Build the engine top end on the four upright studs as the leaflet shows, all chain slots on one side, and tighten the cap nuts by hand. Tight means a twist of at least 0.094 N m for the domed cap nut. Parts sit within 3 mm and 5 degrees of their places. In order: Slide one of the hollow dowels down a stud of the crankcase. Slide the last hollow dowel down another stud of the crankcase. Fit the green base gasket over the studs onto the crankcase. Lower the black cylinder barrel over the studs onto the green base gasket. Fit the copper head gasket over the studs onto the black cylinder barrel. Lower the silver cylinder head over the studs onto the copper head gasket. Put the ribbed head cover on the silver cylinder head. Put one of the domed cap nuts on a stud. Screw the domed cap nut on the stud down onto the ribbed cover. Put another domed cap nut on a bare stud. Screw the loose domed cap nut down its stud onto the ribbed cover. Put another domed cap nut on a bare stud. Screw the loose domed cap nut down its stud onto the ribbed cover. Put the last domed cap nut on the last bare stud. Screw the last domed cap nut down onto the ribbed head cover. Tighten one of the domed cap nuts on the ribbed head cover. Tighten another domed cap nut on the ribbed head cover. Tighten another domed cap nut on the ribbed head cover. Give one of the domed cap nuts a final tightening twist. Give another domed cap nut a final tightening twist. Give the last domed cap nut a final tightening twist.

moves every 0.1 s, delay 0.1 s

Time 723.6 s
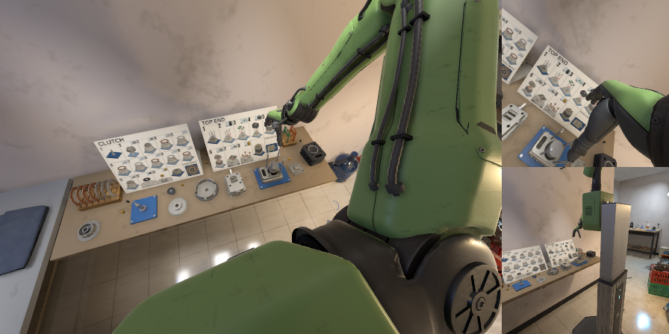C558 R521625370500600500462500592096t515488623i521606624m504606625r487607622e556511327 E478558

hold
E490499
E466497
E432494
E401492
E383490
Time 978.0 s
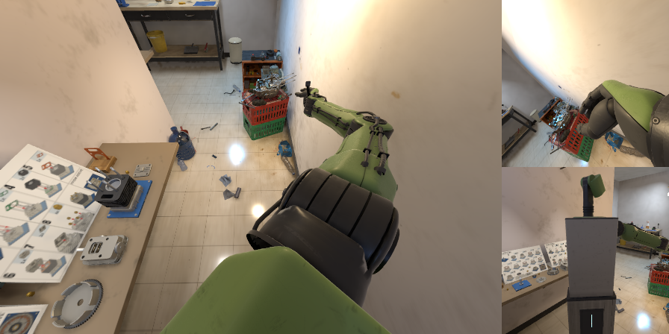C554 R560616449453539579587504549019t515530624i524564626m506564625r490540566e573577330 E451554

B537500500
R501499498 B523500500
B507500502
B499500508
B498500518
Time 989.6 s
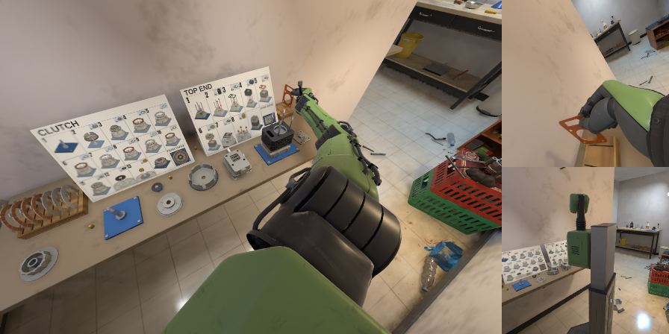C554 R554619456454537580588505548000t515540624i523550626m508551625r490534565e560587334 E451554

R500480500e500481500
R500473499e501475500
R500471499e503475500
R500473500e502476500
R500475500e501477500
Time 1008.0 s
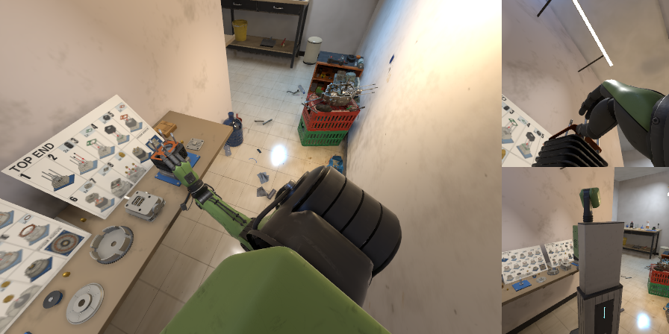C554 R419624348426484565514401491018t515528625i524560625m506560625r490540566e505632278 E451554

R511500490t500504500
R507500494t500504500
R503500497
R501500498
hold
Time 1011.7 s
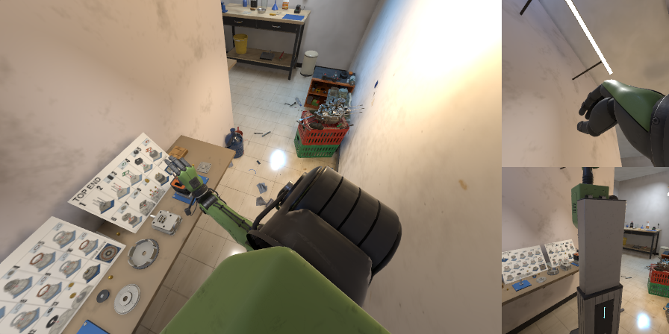C554 R423624345426483565515402491012t515533625i524560625m506560625r490540566e508633275 E451554

hold
R500499500
B500500501
B500500505
B500500513
B500500521
B500500529
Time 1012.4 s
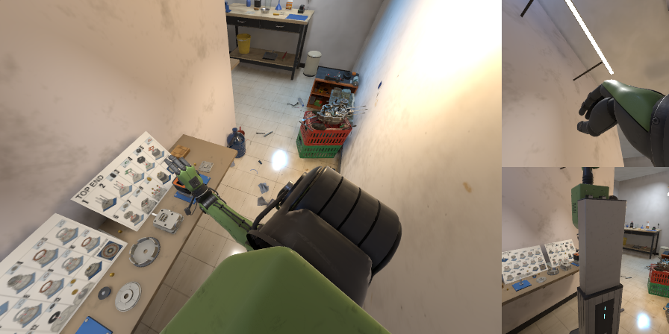C554 R423624345426483565515402491012t515533625i524560625m506560625r490540566e508633275 E451554

R499500499 B500500536
B500500544
B500500550
R499500500 B500500556
B500500561
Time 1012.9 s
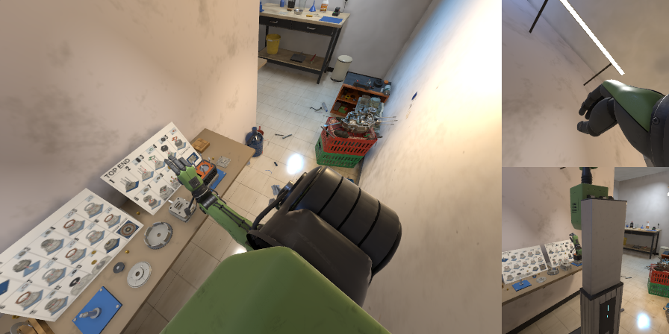C554 R422624345426483565515402491012t515533625i524560625m506560625r490540566e508633275 E451554

B500500567
R499499499 B500500571
B500500575
B500500578
B500500581
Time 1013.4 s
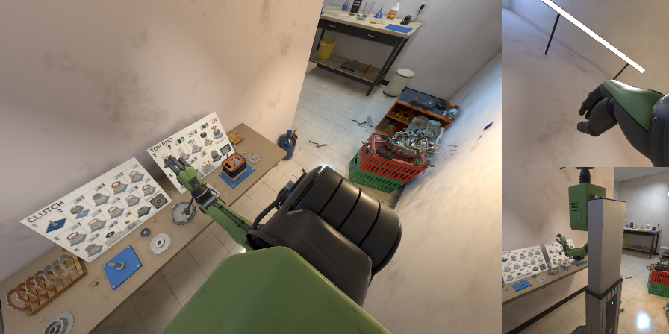C554 R422624344426483565515402491012t515533625i524560625m506560625r490540566e508633275 E451554

B500500584
B500500585
B500500586
B500500585
B500500585
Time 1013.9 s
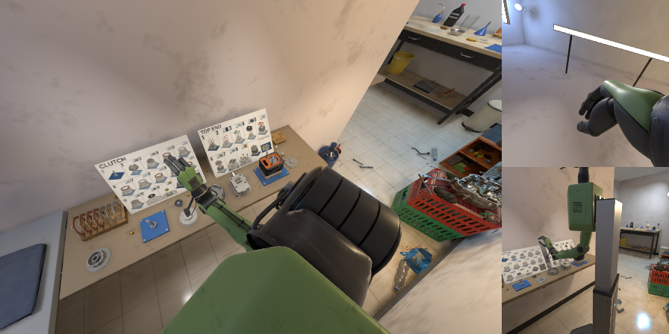C554 R422624344426483566515402491012t515533625i524560625m506560625r490540566e508633275 E451554

B500500583
B500500581
B500500578
B500500574
B500500570
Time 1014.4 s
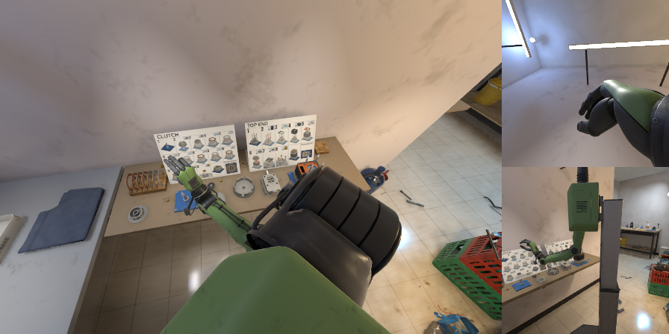C554 R422624344426483566515402491012t515533625i524560625m506560625r490540566e508633275 E451554

B500500564
B501500559
B501500553
B500500547
B499500541
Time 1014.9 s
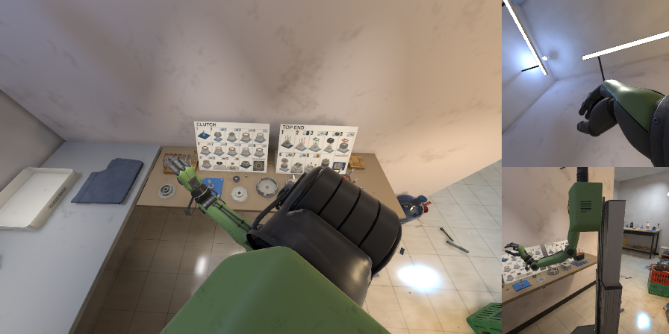C554 R422624344426483566515402491012t515533625i524560625m506560625r490540566e508633275 E451554

R501500500 B500500533
B500500526
R501500501 B500500518
B500500510
hold
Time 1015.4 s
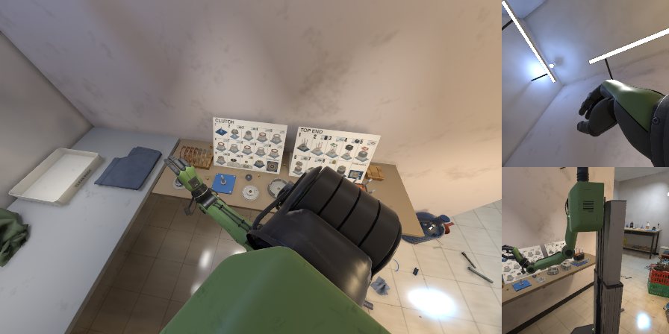C554 R422624345426483565515402491012t515533625i524560625m506560625r490540566e508633275 E451554

hold
R517519500500500494500t500498500i500502501m500502500 B500500500
R533538501499500489500t500489500i500511501m500511500
R543546500499500486500t500481500i500519500m500519500
R544543500499500486500t500476500i500524500m500524500
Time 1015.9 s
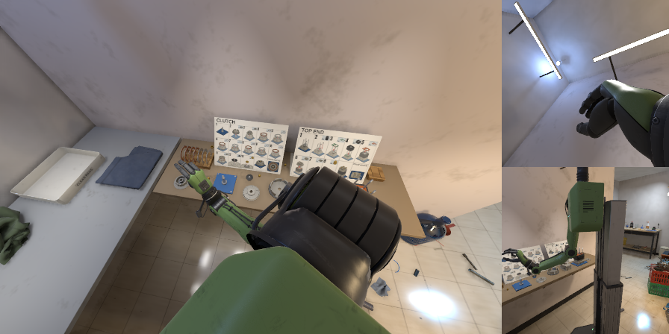C554 R434637345425493565502400492032t515524625i524570626m506571625r490540566e519635275 E451554

R545541498499499486500t500474500i500526500m500526500
R546539497499499486500t500473499i500522500m500526500
R547537496499499485500t500480498i500515499m500519500
R549535495499498485500i500510498
R551533494499498485500
